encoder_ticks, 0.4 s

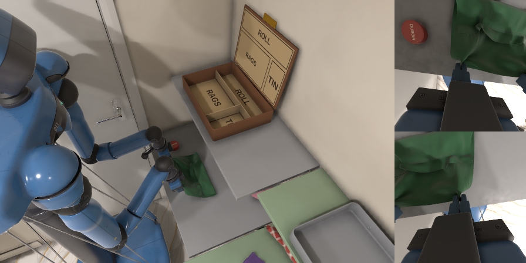R joints -33 -3 115 -6 -104 32, 395 -35 78, 18 0 -98, 0 -100 0, 7. L joints -16 -9 122 -3 -103 15, 396 135 79, 18 0 -98, -1 -100 0, 2. Torso joints 670. Base. Camera 303 -669 1196, 20 63 -75, 93 -36 -5
1670,2017,3360,1983,870,2408,7,1864,1948,3433,2017,874,2219,2,670,0,0,2048

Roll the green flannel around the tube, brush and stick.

1676,2045,3377,1943,884,2386,7,1868,1972,3453,1998,901,2208,0,670,0,0,2048
